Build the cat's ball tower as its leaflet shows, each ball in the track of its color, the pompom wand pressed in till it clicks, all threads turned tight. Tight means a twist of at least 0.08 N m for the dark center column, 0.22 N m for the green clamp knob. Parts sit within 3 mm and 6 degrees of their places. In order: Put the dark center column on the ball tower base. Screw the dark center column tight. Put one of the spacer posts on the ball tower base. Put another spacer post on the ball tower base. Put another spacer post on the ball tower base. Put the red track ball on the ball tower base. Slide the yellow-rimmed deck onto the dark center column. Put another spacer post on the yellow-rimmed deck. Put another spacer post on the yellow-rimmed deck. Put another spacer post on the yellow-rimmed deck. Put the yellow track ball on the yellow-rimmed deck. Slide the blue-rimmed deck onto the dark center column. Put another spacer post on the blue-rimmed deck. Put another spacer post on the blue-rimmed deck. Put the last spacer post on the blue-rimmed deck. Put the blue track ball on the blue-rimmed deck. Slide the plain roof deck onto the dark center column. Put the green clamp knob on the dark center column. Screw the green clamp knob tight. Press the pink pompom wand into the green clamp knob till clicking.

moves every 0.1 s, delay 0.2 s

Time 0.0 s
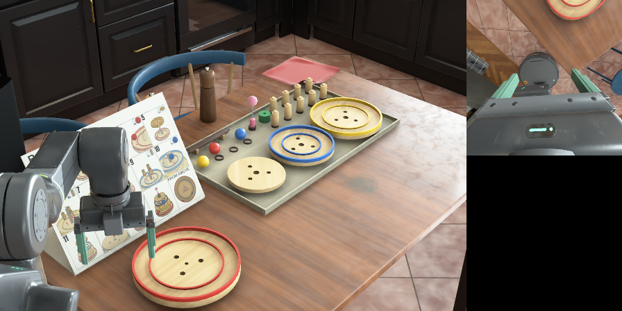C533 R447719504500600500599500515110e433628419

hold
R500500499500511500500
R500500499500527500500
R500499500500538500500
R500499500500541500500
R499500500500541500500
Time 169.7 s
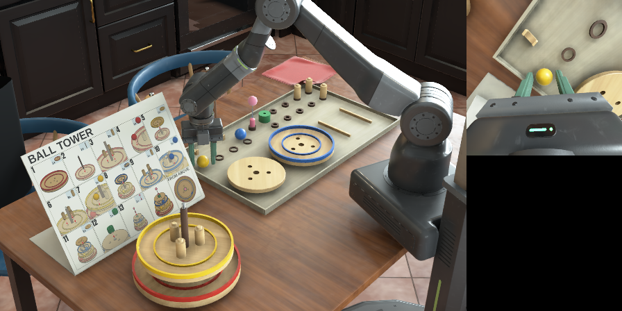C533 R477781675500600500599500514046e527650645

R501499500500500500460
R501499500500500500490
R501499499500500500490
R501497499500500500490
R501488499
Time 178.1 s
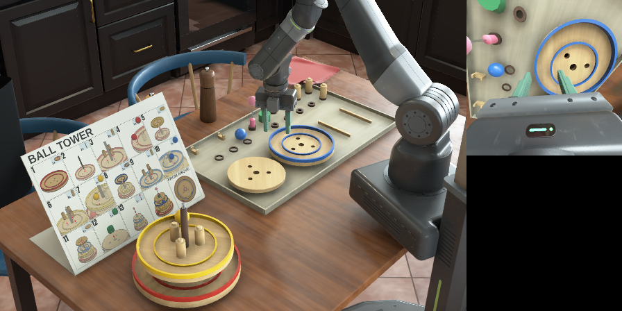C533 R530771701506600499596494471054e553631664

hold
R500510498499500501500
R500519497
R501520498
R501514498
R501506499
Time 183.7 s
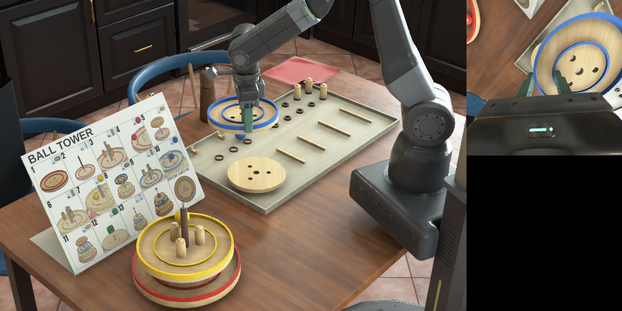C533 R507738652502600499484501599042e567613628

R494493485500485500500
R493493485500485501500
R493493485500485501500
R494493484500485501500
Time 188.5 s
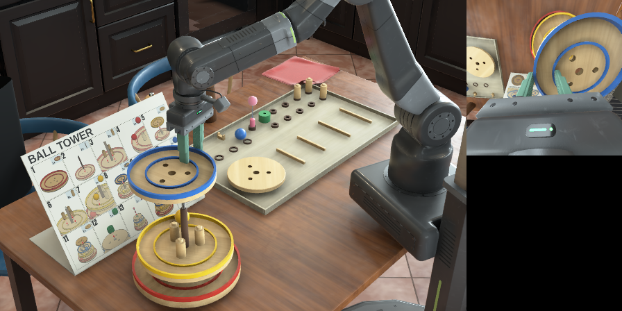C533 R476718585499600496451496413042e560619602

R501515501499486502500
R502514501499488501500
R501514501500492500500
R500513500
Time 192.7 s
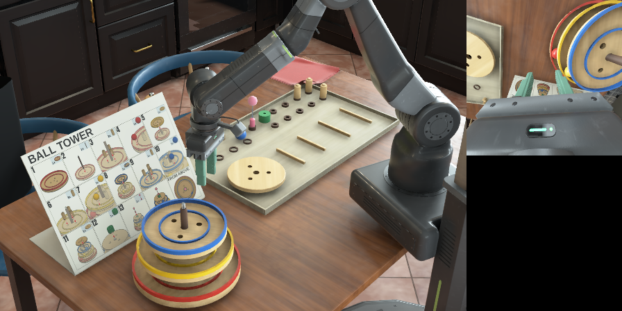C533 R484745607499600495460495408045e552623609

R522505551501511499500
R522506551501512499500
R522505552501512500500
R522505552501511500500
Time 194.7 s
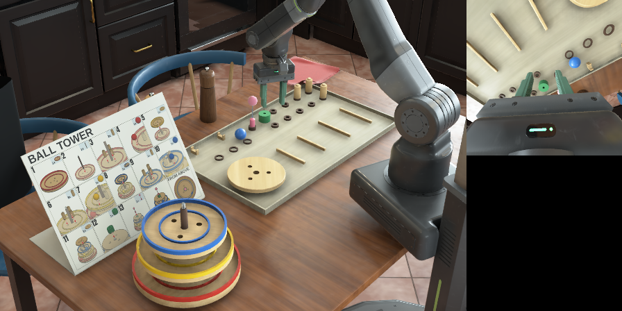C533 R528758719499600498405498470045e561629670

R522505551501512500500
R522505551501511500500
R522505551501511499500
R522505551501511499500
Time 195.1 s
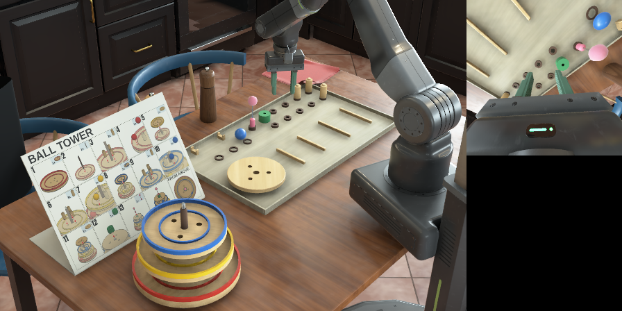C533 R537760742499600499401499487045e565636683

R521505550501511500500
R520505546501511500500
R514509533501508500500
R508512519501504500500
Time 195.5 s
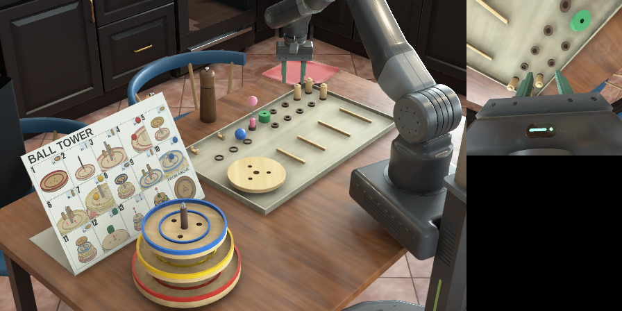C533 R545763764500600499400500504045e569646696

R503508507
R501502501
hold
hold
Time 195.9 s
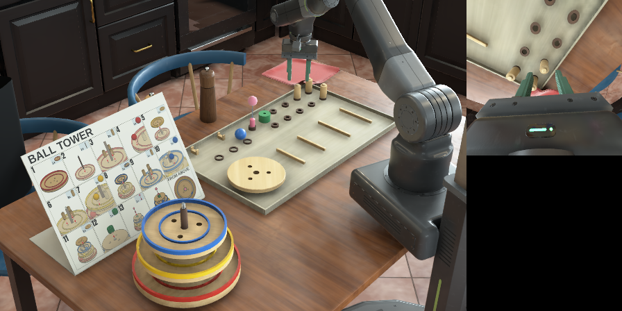C533 R550767774500600500401500512045e570653703

hold
hold
hold
R500499498
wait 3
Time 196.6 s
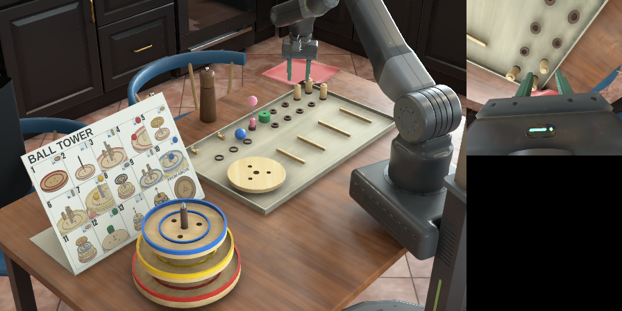C533 R550767774500600500401500511045e570653702

R499508498500501500491
R499517497
R500521498
R500519499
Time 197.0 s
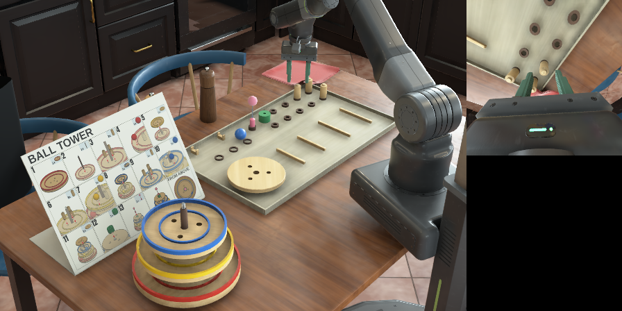C533 R549769774500600500401500512045e570653703

R500515499
R500510499
R501505499
hold
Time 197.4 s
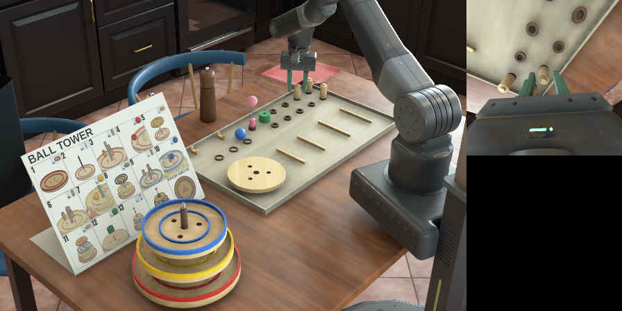C533 R549777773500600500401500512036e568658705

hold
R500499499500500500464
hold
hold
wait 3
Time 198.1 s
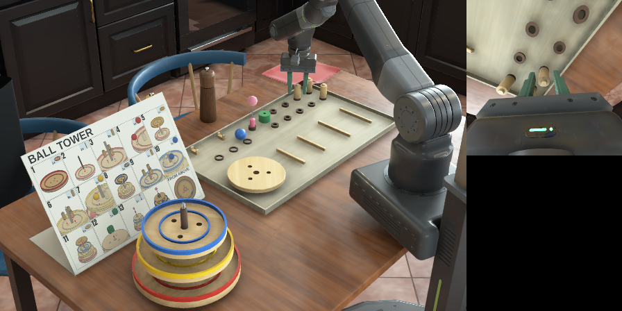C533 R549778773500600500401500512036e568659705

R500497499
R500488499
R499478497500499500500
R494475484
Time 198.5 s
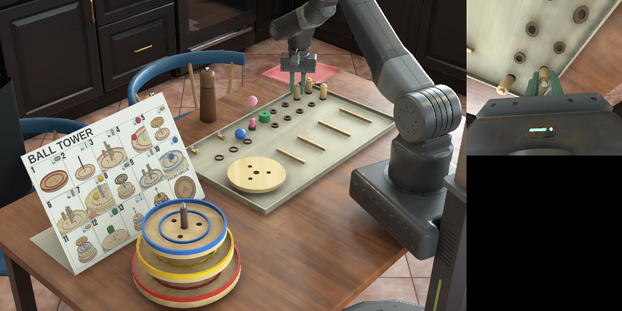C533 R549778773500600500401500512021e568659705

R488478469500499500500
R482483457500498500500
R479488451500498500500
R478490449500498500500
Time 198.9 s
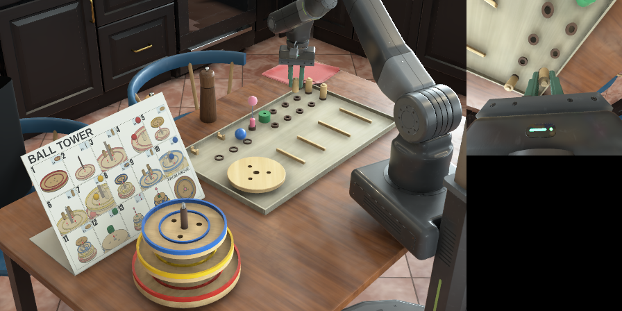C533 R546769767500600500401500511021e568650699

R479491449499498500500
R479490449499498500500
R479490450
R479490449500498500500
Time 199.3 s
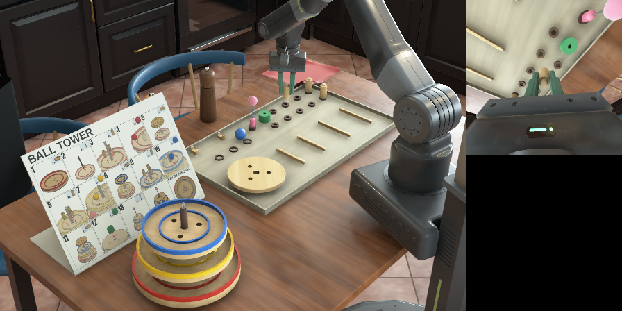C533 R537764746500600500400500508021e563639686

R479491449
R479491449499498500500
R479491450499498500500
R479490450500498500500
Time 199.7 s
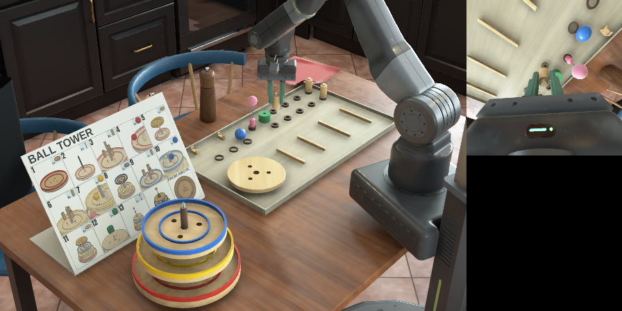C533 R528760724500600500400500505021e560631672

R479490449500498501500
R479490449
R479490450499498500500
R479491450
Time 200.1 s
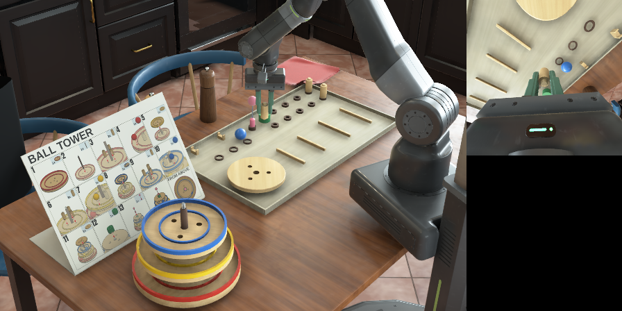C533 R519757702500600500400500502021e557625658

R479491450499498500500
R480490450
R480490450500498501500
R479490449500498501500
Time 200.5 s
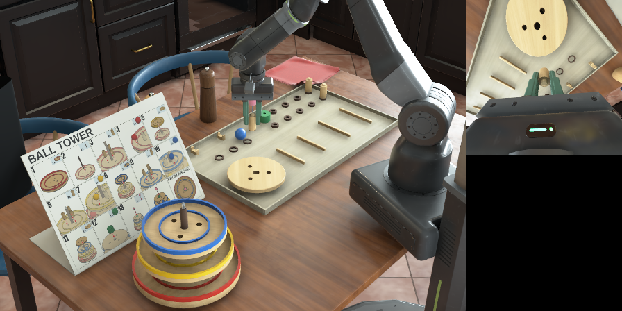C533 R510753680501600500400501500021e556622645

R479491449499498500500
R479490450499498500500
R479490451
R480490450500498500500
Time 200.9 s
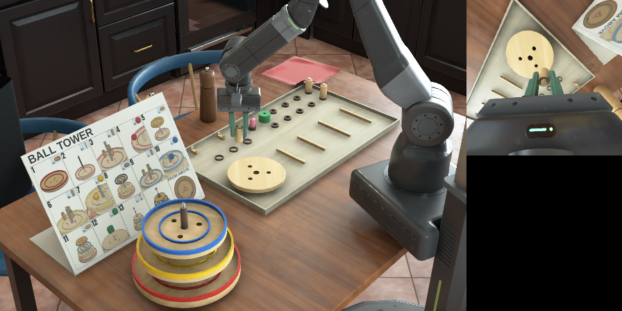C533 R501749658501600500400501497021e556620632

R480491450
R479491450499498500500
R479490450499498501500
R479490450499498501500
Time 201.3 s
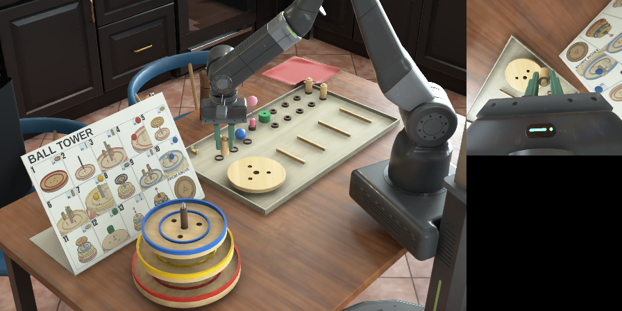C533 R492745636501600501400501495021e555620621

R479491450499498500500
R479491451500498500500
R479491451500498500500
R480490450
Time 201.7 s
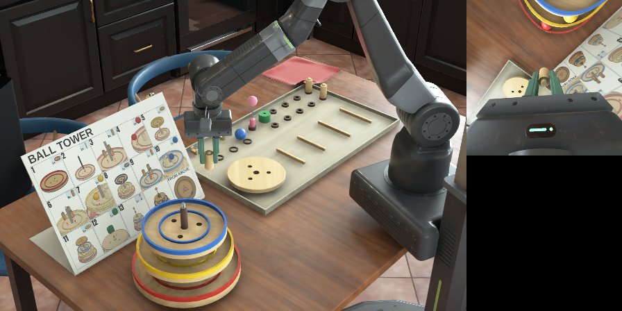C533 R483741615500600500400500492021e553622611

R479491450499498500500
R479490450
R480493452499498500500
R483503458
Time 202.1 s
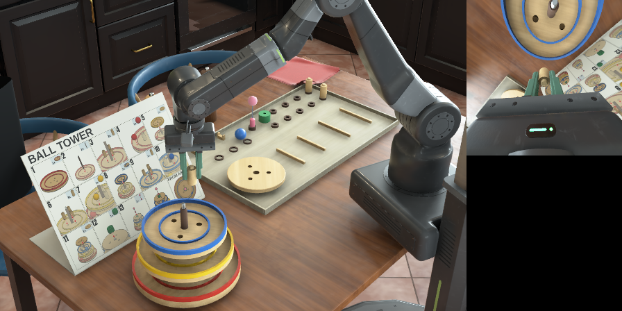C533 R474737593501600500401501489021e550626601

R486514467500498501500
R492520482
R498520495
R501512501
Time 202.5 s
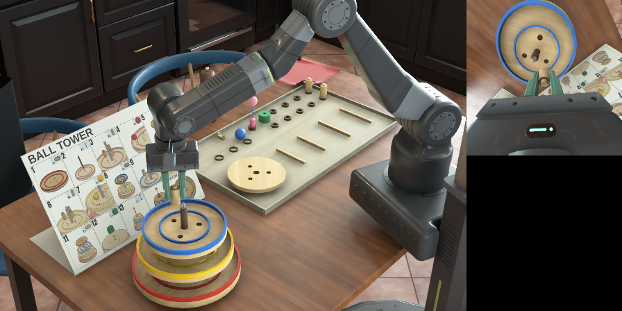C533 R467739574501600500401501486021e545633592

hold
R501500501
hold
hold
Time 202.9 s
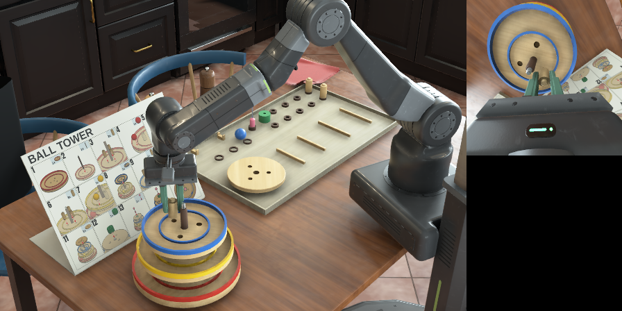C533 R466744573500600500401500486021e543635590

R501503502499500500500
R501507502
R501509502
R501508501
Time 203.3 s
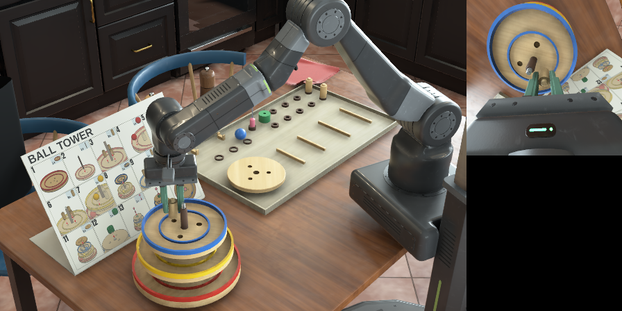C533 R466745573500600500401500486021e542636590

R501504501
hold
R501500501
hold
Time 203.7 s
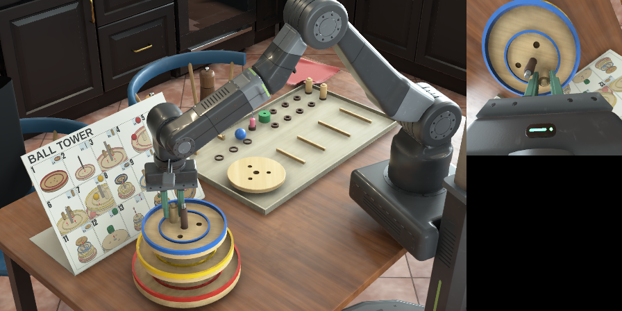C533 R466748573500600499401500486021e541637590

R501500501500500500510
hold
hold
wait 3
R501497500
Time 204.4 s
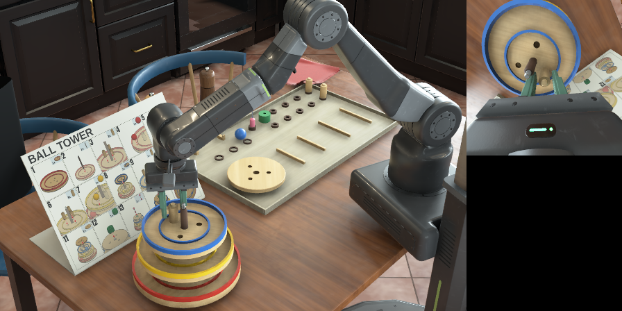C533 R466748573500600499401500486031e541637590

R501485500
R501472502500500500505
R506469511500502500500
R512475522500504500500
R519488536500505500500
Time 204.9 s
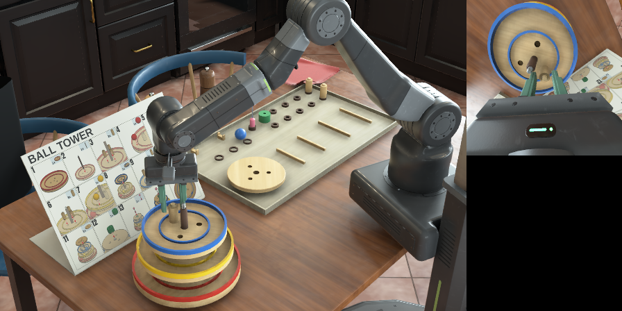C533 R466742573500600499401500486031e543634591

R524500545500505500500
R527506550500505500500
R528507550500505500500
R527507550500506500500
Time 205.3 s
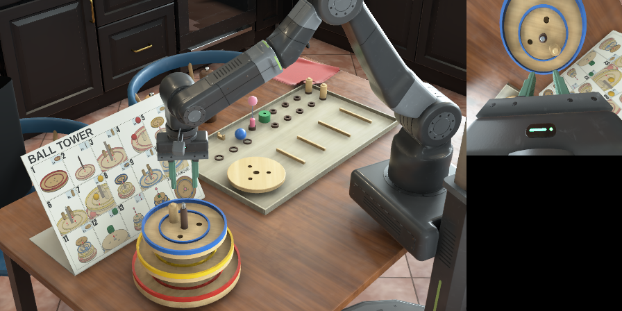C533 R473737587500600499400500493036e550626599

R527507550500506500500
R527506550500505500500
R528506550501505500500
R528506550501506499500
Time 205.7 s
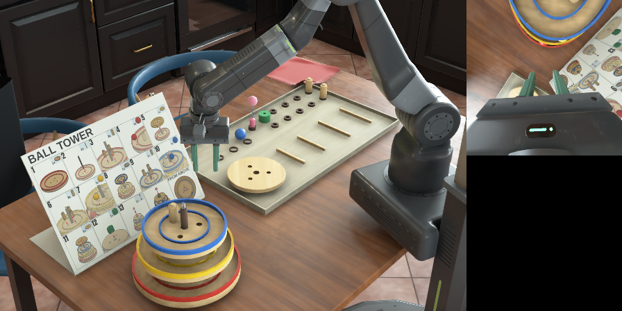C533 R484740609500600499400500501036e555621609

R527507549500506499500
R527507549500505500500
R527507550501505500500
R528506550501505500500
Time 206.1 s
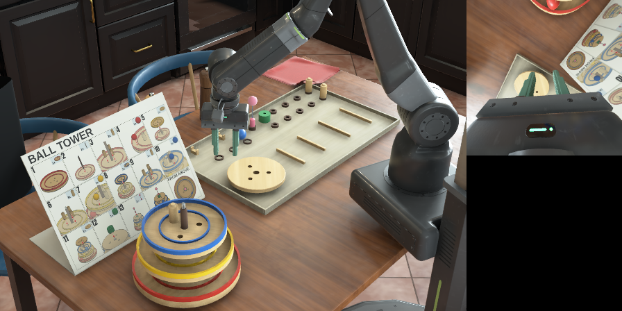C533 R496743630500600499400500509036e559617619

R527506550501506500500
R527506549501506500500
R528507549500505500500
R527507550500505500500
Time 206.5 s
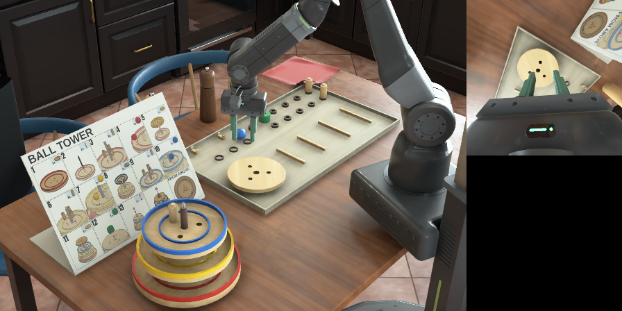C533 R507746652500600499401500517036e561616629

R527507550501506500500
R528506549501506499500
R528506549501505499500
R527507550501505500500
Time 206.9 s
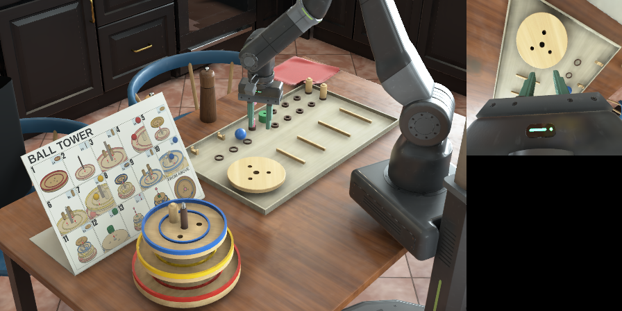C533 R518749674499600499403500525036e563617641

R527507550501505500500
R527506549501506500500
R528506549501506500500
R527506549501505500500
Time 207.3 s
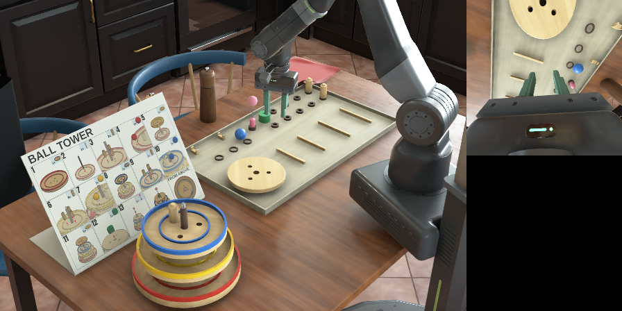C533 R529752695500600499406500533036e565619654

R527507549500505500500
R527507549500506500500
R528507549501506499500
R527506549501505499500
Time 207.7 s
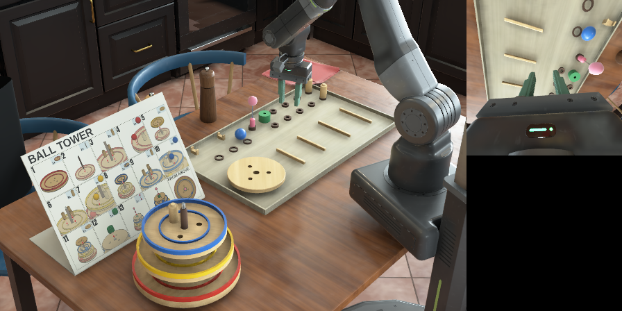C533 R540755717499600499409500540036e568623667

R527506549501505500500
R527506549501505500500
R527506549501506500500
R527507549501506500500
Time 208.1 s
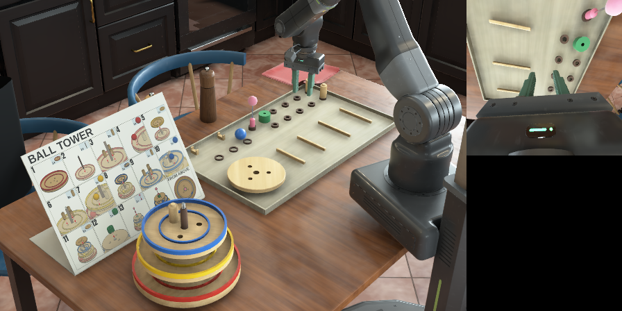C533 R551759738500600499412500548036e572630681

R527507548500505500500
R527506547500505500500
R525506545501505500500
R518510533501504499500
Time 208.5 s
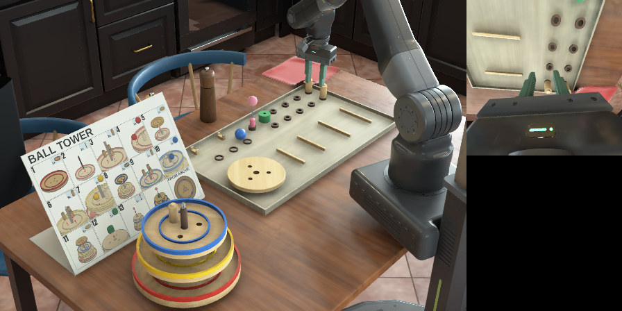C533 R562762760499600499416500555036e577639695

R510512518
R504508507501501500500
hold
hold
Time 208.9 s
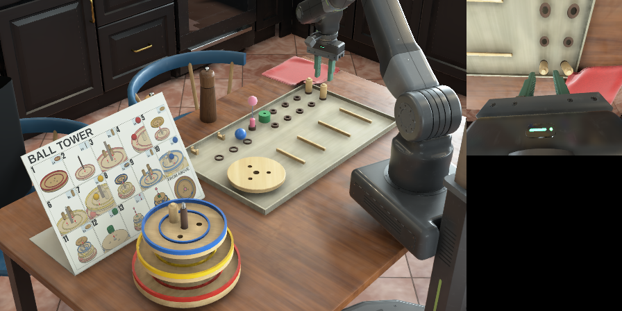C533 R570766775500600499420501559036e581648704

hold
R500508497
R499517495
R499522496
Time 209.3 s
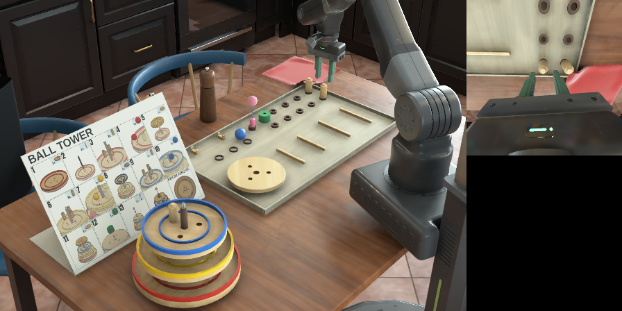C533 R571767775500600500420500560036e581649705

R500520497
R501515499500500500500
R500510499
R500504499
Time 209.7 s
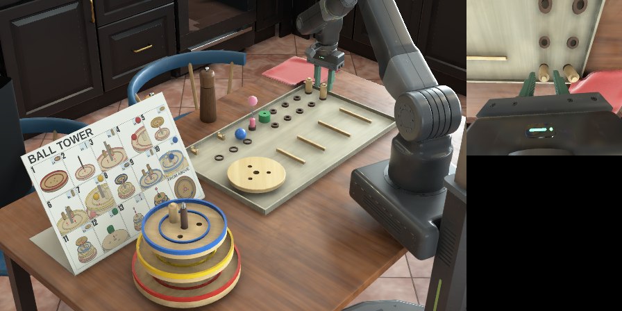C533 R570775774500600500420500560036e580653707

hold
hold
R500499500500500500464
hold
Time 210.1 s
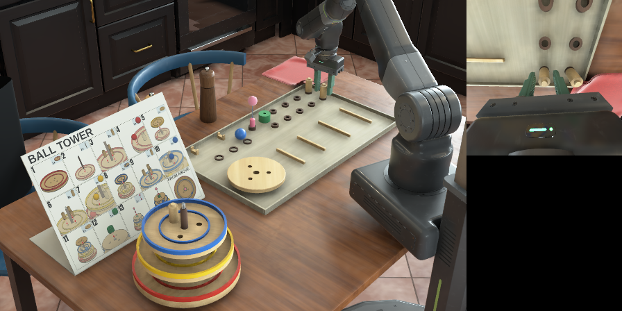C533 R570778774500600500420500560036e579654708

R500500499
hold
hold
hold
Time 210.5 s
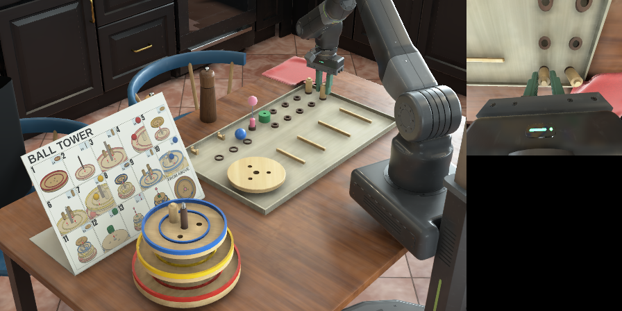C533 R570778774500600500420500560021e579655708

R500497499
R500488499
R499478496
R493475483
R485478468
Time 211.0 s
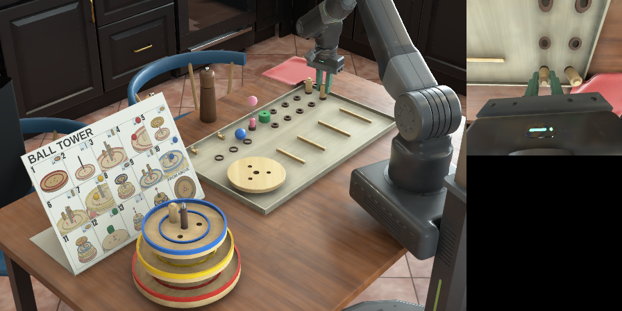C533 R570776774500600500420500560021e580653708

R480483456
R477488450
R477490448
R477491448500501500500
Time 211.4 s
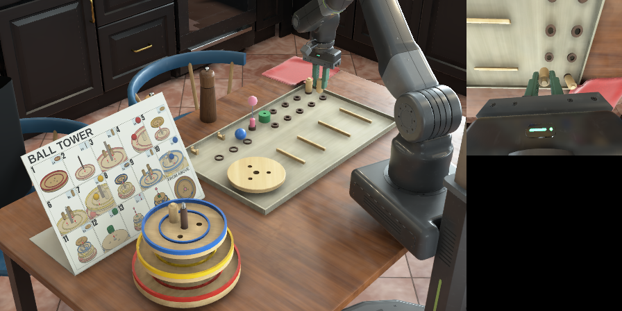C533 R565767762500600500420500560021e578642698

R477491448
R477490449
R477490449499500500500
R477491449
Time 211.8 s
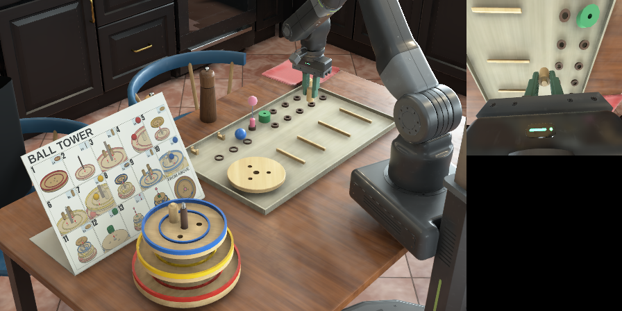C533 R555763740500600501420500561021e572632684

R477491448
R477491448
R477490449
R477490449499501501500
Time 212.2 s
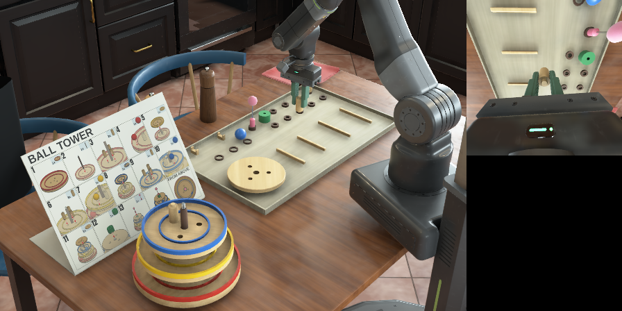C533 R546760718500600500420500561021e568625670

R477491449
R477491449
R477491449
R477491448
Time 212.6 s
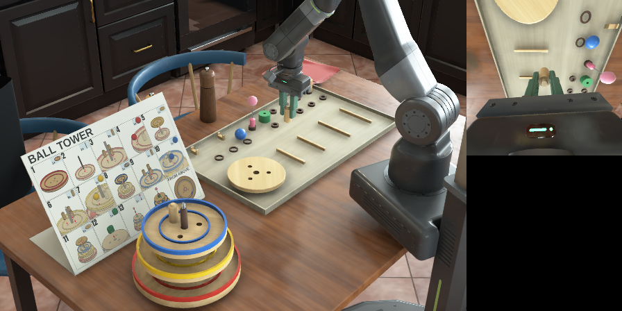C533 R536756696500600500421500561021e566619655

R478490448
R478490449500501500500
R477491449
R476491449
